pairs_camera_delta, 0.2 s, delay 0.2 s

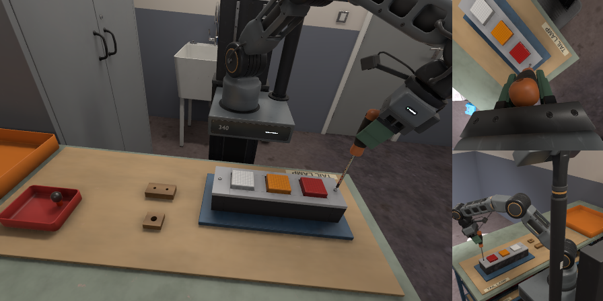R 288 -32 453, -39 59 71, 58 -43 69, 33. Base. Camera 461, 8 -81 -58

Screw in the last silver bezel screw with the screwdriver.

position x=+3 y=-5 z=+5 rotation rx=+4.3 ry=-40.3 rz=-28.5 grip=-33 | base forward=+0 left=+0 turn_left=+0.0
